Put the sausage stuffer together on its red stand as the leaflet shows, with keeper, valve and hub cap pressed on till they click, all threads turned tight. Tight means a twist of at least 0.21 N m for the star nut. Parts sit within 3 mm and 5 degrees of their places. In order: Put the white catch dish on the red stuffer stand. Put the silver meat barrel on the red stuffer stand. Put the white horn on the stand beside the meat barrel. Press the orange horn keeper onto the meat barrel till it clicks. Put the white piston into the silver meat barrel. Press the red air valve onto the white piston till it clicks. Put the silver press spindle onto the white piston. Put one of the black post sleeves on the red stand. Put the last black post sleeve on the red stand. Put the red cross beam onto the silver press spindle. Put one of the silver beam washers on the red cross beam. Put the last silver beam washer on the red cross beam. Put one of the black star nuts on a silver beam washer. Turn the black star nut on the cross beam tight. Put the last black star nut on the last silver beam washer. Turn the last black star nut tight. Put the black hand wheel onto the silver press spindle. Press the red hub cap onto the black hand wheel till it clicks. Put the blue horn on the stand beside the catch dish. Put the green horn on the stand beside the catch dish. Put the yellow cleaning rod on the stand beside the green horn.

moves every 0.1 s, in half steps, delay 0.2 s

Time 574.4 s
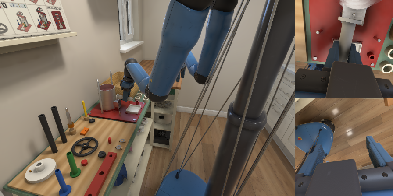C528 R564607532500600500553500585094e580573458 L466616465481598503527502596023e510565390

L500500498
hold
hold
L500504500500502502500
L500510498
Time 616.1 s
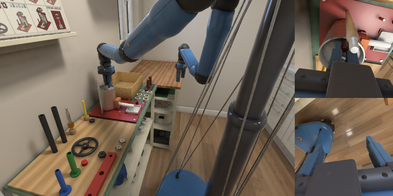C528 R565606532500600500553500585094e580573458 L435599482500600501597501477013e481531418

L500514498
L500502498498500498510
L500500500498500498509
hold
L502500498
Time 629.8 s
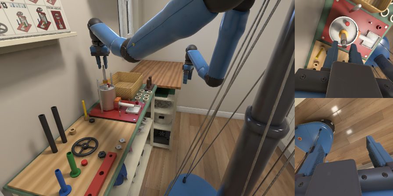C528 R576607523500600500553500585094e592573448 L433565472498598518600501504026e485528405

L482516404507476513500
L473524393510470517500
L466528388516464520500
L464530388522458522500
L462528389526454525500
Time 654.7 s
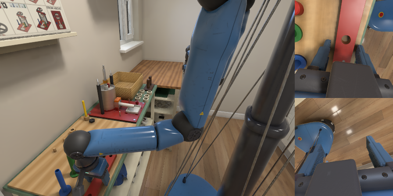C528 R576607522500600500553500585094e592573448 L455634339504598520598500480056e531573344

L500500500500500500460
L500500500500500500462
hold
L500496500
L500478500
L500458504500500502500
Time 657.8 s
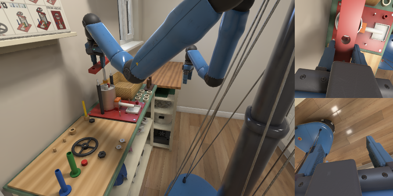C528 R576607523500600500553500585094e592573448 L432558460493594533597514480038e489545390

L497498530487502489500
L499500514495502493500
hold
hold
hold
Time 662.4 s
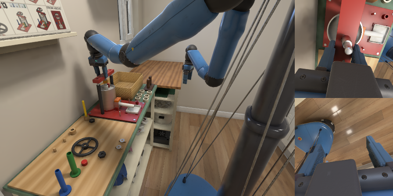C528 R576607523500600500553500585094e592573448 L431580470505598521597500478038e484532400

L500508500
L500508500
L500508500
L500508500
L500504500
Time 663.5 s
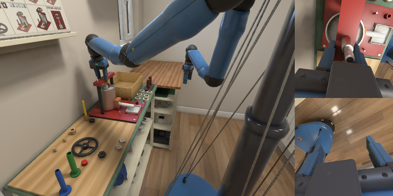C528 R576607522500600500553500585094e592573448 L432584470505598521597500477038e485532400

hold
L500496498
hold
L500496500
L500496500500500500500
L502500500500500500510
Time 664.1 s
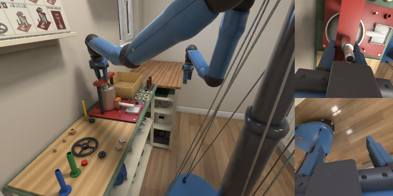C528 R576607523500600500553500585094e592573448 L432584470505598521597500478038e485532400

hold
hold
L500498500
L500496500
L498480496
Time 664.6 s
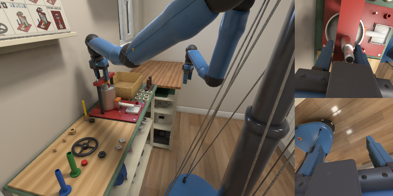C528 R576607522500600500553500585094e592573448 L432584470505598521597500477048e485532400

L499464490500498500483
L514458481502488500500
L533464471502476500500
L551484453502462498500
L563504436502448496500
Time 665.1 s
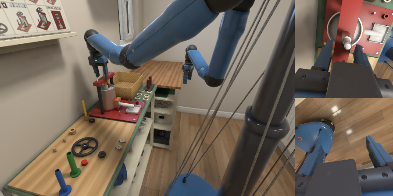C528 R576607523500600500553500585094e592573448 L432578468504598522598501481043e486535399

L565528420501436494500
L560544410497430492500
L553558403495430489500
L547566398493430489500
L539570396491432489500
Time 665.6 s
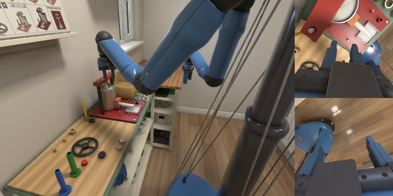C528 R576607522500600500553500585094e592573448 L448580450495597522595498532031e501556384

L536570393491438489500
L532570391491444489500
L528568390491448491500
L524568390489456493500
L524568392489462493500
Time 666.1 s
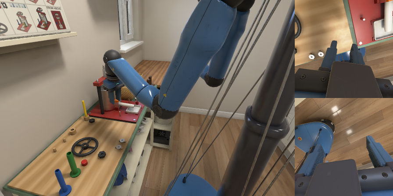C528 R576607522500600500553500585094e592573448 L458599421494599512559494580031e517569364

L521564398491470493500
L518556405492478495500
L517548419494484495500
L513540435496490498500
L509532453496494498500
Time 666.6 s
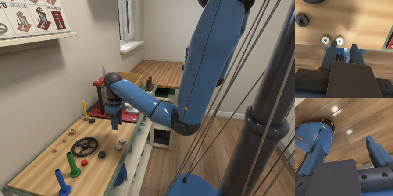C528 R576607522500600500553500585094e592573448 L464616392498600503529498596031e532573349

L508522467498494498500
L504512482
hold
hold
hold
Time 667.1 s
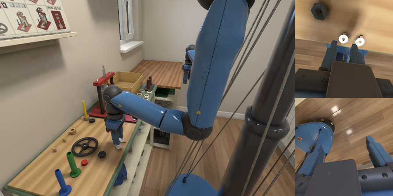C528 R576607522500600500553500585094e592573448 L467624380500600501522499598031e538574345

L500512502
L498526500498500500500
L498536500
L500536500
L500530500
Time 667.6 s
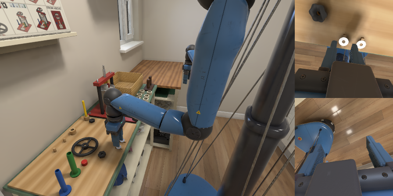C528 R576607522500600500553500585094e592573448 L466628380500600500522500598031e538574346

L500522500
L500512500
hold
hold
L500500500500502502469
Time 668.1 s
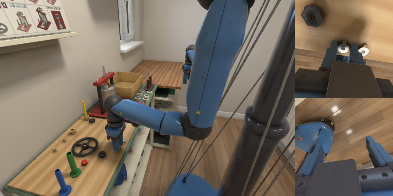C528 R576607522500600500553500585094e592573448 L466635381500600500522500598031e538574346

hold
L500500500500500500500
hold
hold
hold
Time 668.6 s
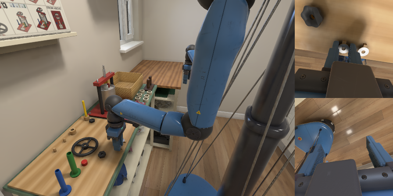C528 R576607522500600500553500585094e592573448 L466635381500600500523500597023e538574345

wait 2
L500478502502500502500
L495454510503500506500
L485438527507500513500
L473430545512500519500
L461422566517500528500
L453416583520500534500
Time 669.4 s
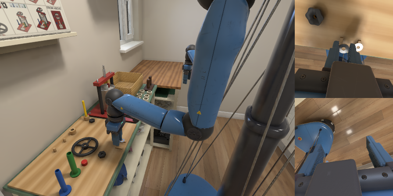C528 R576607522500600500553500585094e592573448 L465626383494600502523499597023e539574345

L450414593524500535500
L448416595528502535500
L447418597527502529500
L447422597524502523500
L449424597517502512500
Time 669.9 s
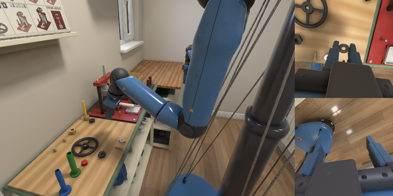C528 R576607522500600500553500585094e592573448 L452604406465591522525486596023e534573348

L452430595510502501500
L454434596497502488500
L456438592485502474500
L461446582476500465500
L468454573470500461500
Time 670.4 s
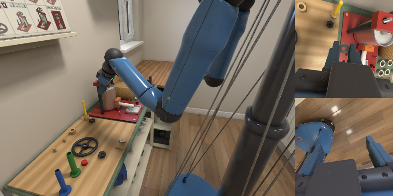C528 R576607522500600500553500585094e592573448 L439584432460586532528477593023e516569366

L474462560470500465500
L477470546471500469500
L482480532476500475500
L488488523484500482500
L495496512491500491500
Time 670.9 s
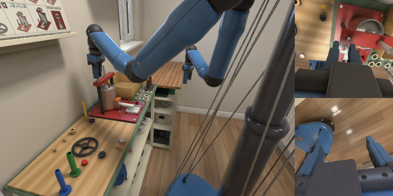C528 R576607523500600500553500585094e592573448 L430572451491599507523495597023e489542394

hold
hold
L500500498
hold
hold
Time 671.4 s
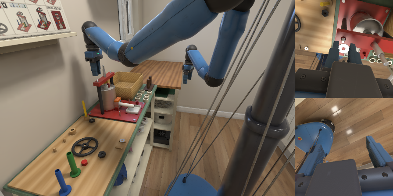C528 R576607522500600500553500585094e592573448 L428571454499600499523501597023e484531400

L498500498
hold
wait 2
L502502500
L502506500
L500510498
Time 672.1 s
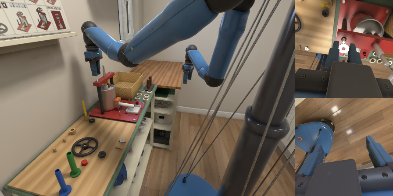C528 R576607522500600500553500585094e592573448 L428571454499600499522501597023e483531400

L500510498
L500510500502500500500
L500510500
L500510500
L502510500
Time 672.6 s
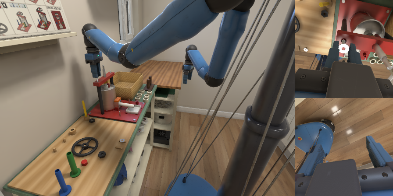C528 R576607522500600500553500585094e592573448 L428574454499600500523500597023e484532399

L502510500
L500512500
L500512498
L500510498
L500510500
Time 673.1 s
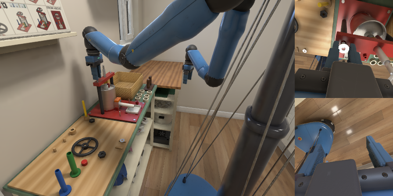C528 R576607522500600500553500585094e592573448 L428577454499600500523500597023e484533399

L500512500
L500512500
L500510500
L502510500
hold
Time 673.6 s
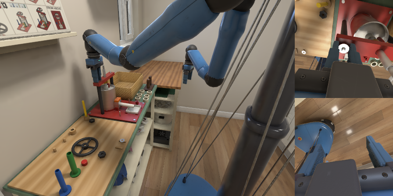C528 R576607522500600500553500585094e592573448 L428580454499600500523500597023e485534399

L500502500
hold
hold
L500500498
L500498498
hold
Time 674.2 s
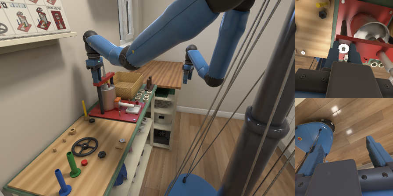C528 R576607522500600500553500585094e592573448 L428581454499600500523500597023e485534398

L500498500
L500500500
L500502500
hold
hold
L500500500
L500498500
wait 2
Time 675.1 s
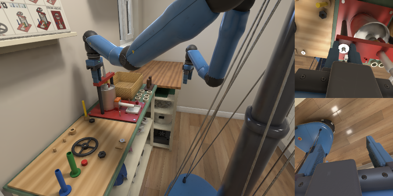C528 R576607522500600500553500585094e592573448 L428581454499600500523500597023e485534398

L500500500
L500502500
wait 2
L500500498
L500498498
hold
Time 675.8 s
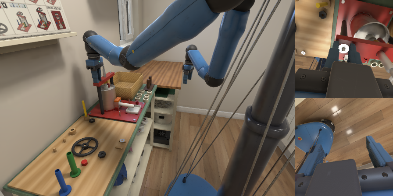C528 R576607522500600500553500585094e592573448 L428581454499600500523500597023e485534398

hold
L500500500
L500502500
hold
hold
L500502500500500500510
L500502500500500500508
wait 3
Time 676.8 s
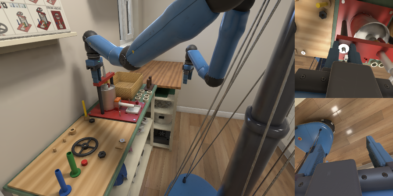C528 R576607522500600500553500585094e592573448 L428581454499600500523500597023e485534398

hold
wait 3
L500498500
L500482500
L500464500500500502503
L505464492507500509500
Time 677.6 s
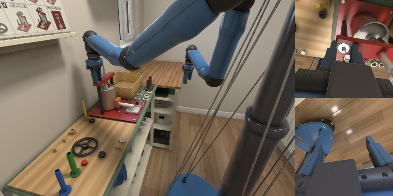C528 R576607522500600500553500585094e592573448 L428581454499600500523500597031e485534398

L510474485516500516500
L517488472524500523500
L524496462527500529500
L532512449530500535500
L537522438534500540500
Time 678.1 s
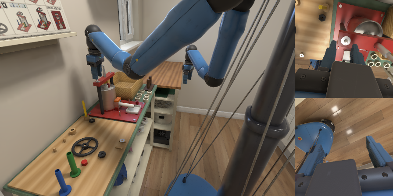C528 R576607523500600500553500585094e592573448 L430574451488599511523492597034e490544392

L544532426528500537500
L551542417517498528500
L554556411502498514500
L556564409490498499500
L558566410481498486500
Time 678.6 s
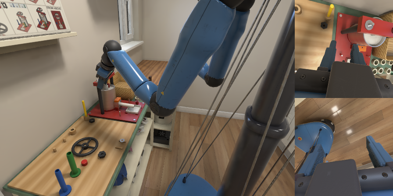C528 R576607522500600500553500585094e592573448 L440580433458584534528476593034e517569365

L560568410476498477500
L560570410473500471500
L560570410473500467500
L562568408477498467500
L562566408481500470500
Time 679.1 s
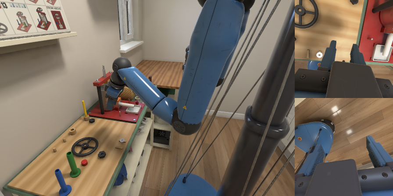C528 R576607523500600500553500585094e592573448 L458600406473595517525490596034e533573349

L559564416485500474500
L552558423488500481500
L545548434492500485500
L536540446493500489500
L529532457
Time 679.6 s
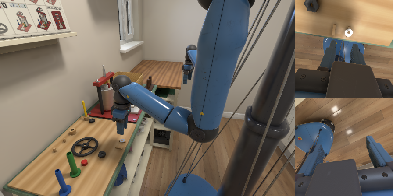C528 R576607522500600500553500585094e592573448 L472616385494600504523498597034e543573343

L522522468498500496500
L512512481498500498500
hold
hold
hold
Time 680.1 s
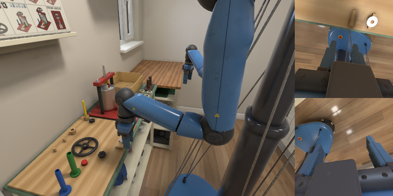C528 R576607522500600500553500585094e592573448 L479624374500600500523499597034e551572339

L500500500
hold
B506497500
B515492500
B524488500
B529486501
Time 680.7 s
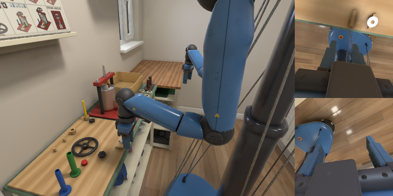C528 R576606523500600500553500585094e592573449 L479624375500600500523500597034e550572340

B531485501
B528486500
B521490500
B511495500
hold
